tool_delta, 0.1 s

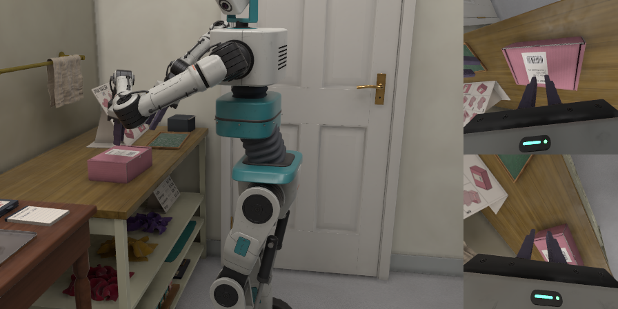R -322 418 1976, -49 87 12, 54 40 -74, 30. L -415 442 1809, -19 91 37, -22 33 -92, 21. Base. Camera 577, 0 26 96, 100 -1 0

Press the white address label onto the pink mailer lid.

R500500500 L507536471493497502539 B500500500
